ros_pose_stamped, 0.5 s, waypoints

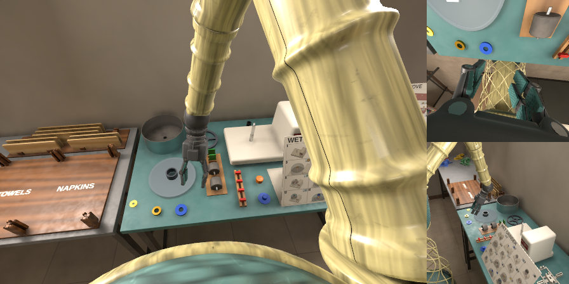R 519 16 1013, -47 12 -88, -26 -97 0, 60. Base. Camera 130 -8 1613, 69 -8 -72, -12 -99 0
pose: {position: {x: 0.5188, y: 0.0161, z: 1.0126}, orientation: {x: -0.960, y: 0.128, z: 0.247, w: 0.031}}
gripper: {position: 0.0598}
base: {forward: 0.0000, left: 0.0000, turn_left: 0.000}

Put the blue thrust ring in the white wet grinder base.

pose: {position: {x: 0.4745, y: 0.0833, z: 0.9102}, orientation: {x: -0.930, y: 0.165, z: 0.323, w: 0.059}}
base: {forward: 0.0003, left: 0.0000, turn_left: 0.000}
